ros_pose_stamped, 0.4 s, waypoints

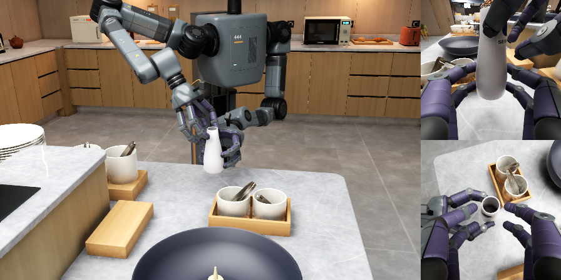R 460 -431 219, 47 26 -84, 47 -88 0, 52, tips 22 -35 176, 22 36 176, -22 36 176, -22 -36 176. L 475 -409 132, 52 -82 -23, -85 -53 0, 50, tips 22 35 175, 22 -34 175, -22 -37 175, -22 38 175. Camera 1478 -1106 666, -77 52 -36, 57 82 -2
right_pose: {position: {x: 0.4600, y: -0.4312, z: 0.2195}, orientation: {x: -0.930, y: -0.235, z: -0.273, w: 0.070}}
right_gripper: {position: 0.0523}
right_thumb: {thumb_x: 0.0220, thumb_y: -0.0354, thumb_z: 0.1757}
right_index: {index_x: 0.0221, index_y: 0.0360, index_z: 0.1758}
right_middle: {middle_x: -0.0221, middle_y: 0.0358, middle_z: 0.1757}
right_ring: {ring_x: -0.0221, ring_y: -0.0362, ring_z: 0.1759}
left_pose: {position: {x: 0.4747, y: -0.4092, z: 0.1323}, orientation: {x: 0.687, y: -0.379, z: 0.543, w: 0.300}}
left_gripper: {position: 0.0500}
left_thumb: {thumb_x: 0.0223, thumb_y: 0.0355, thumb_z: 0.1747}
left_index: {index_x: 0.0221, index_y: -0.0337, index_z: 0.1747}
left_middle: {middle_x: -0.0221, middle_y: -0.0373, middle_z: 0.1749}
left_ring: {ring_x: -0.0221, ring_y: 0.0380, ring_z: 0.1750}

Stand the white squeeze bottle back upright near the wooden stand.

right_pose: {position: {x: 0.4599, y: -0.4312, z: 0.2196}, orientation: {x: -0.931, y: -0.235, z: -0.272, w: 0.070}}
right_gripper: {position: 0.0317}
right_thumb: {thumb_x: 0.0220, thumb_y: -0.0238, thumb_z: 0.1747}
right_index: {index_x: 0.0221, index_y: 0.0222, index_z: 0.1743}
right_middle: {middle_x: -0.0221, middle_y: 0.0224, middle_z: 0.1742}
right_ring: {ring_x: -0.0221, ring_y: -0.0222, ring_z: 0.1745}
left_pose: {position: {x: 0.4747, y: -0.4091, z: 0.1325}, orientation: {x: 0.687, y: -0.379, z: 0.543, w: 0.300}}
left_gripper: {position: 0.0350}
left_thumb: {thumb_x: 0.0221, thumb_y: 0.0094, thumb_z: 0.1658}
left_index: {index_x: 0.0231, index_y: 0.0013, index_z: 0.1627}
left_middle: {middle_x: -0.0211, middle_y: 0.0037, middle_z: 0.1599}
left_ring: {ring_x: -0.0211, ring_y: -0.0046, ring_z: 0.1573}
